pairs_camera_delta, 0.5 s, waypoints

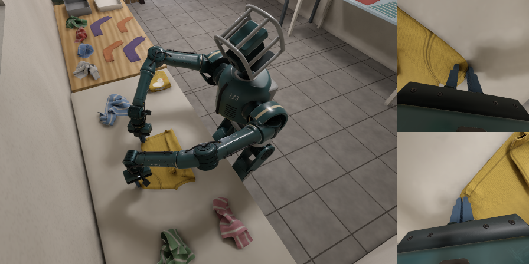R -296 41 1260, -3 64 77, 98 18 -11, 2. L -265 240 1103, -1 63 78, -90 33 -28, 20. Base. Camera 1879, 1 -64 -77

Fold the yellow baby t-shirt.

R: position x=-1 y=+1 z=+0 rotation rx=+0.0 ry=+0.4 rz=+0.4 grip=+1 | L: position x=+5 y=+1 z=+4 rotation rx=-0.2 ry=-0.1 rz=+0.1 grip=-17 | base forward=+0 left=+0 turn_left=+0.0
